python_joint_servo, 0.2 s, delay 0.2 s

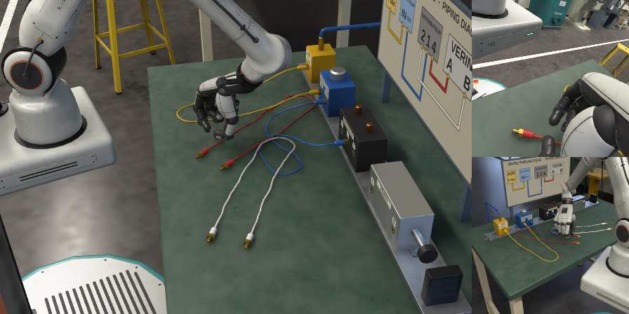R joints 28 30 106 -7 93 -166, 423 -132 892, -19 -4 -98, -23 97 0, 8, tips 24 45 154, 25 88 156, 9 61 105, -14 57 94, -31 55 85. Torso joints 538. Base. Camera -57 -1378 1778, 32 75 -58, 91 -42 -4
arm.servo_j([0.491, 0.525, 1.856, -0.116, 1.620, -2.903])
arm.gripper.move(0.008)
arm.move_thumb(0.024, 0.045, 0.154)
arm.move_index(0.025, 0.088, 0.156)
arm.move_middle(0.009, 0.061, 0.105)
arm.move_ring(-0.014, 0.057, 0.094)
arm.move_little(-0.031, 0.055, 0.085)
torso.move(0.538)
base.move(0.000, 0.000, 0.000)

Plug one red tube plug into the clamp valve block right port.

arm.servo_j([0.507, 0.561, 1.911, -0.131, 1.540, -2.948])
arm.move_index(0.024, 0.088, 0.156)
arm.move_little(-0.030, 0.056, 0.084)
